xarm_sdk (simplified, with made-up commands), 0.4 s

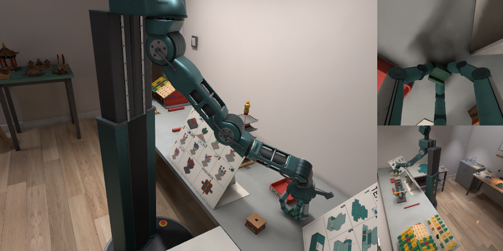R 578 173 20, 0 0 -100, -31 -95 0, 31, tips 0 -23 152, 21 12 153, -22 13 152. Base. Camera 590 -654 729, -47 76 -45, 83 55 5
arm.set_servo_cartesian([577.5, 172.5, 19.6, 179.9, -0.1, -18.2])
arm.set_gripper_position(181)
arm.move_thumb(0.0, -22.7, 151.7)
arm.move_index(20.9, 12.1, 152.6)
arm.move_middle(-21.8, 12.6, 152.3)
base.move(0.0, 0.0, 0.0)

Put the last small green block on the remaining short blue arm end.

arm.set_servo_cartesian([578.0, 172.7, 63.6, 179.9, -0.1, -18.2])
arm.set_gripper_position(97)
arm.move_thumb(0.0, -19.9, 150.9)
arm.move_index(14.8, 8.6, 150.4)
arm.move_middle(-16.4, 9.9, 150.5)
